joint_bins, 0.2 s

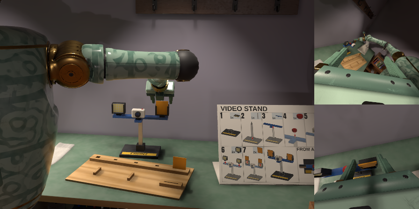R joints 24 88 -35 99 65 -44 -122, 502 -573 247, 69 -21 -70, -29 -96 0, 63. L joints 53 49 -31 119 -72 60 -32, 407 82 486, 3 -99 -10, -92 -7 39, 110. Torso joints 400. Camera -889 -308 626, 95 -17 -27, -17 -99 1

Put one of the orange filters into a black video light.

128 128 128 128 128 128 128 166 128 128 128 128 128 128 128 255 128
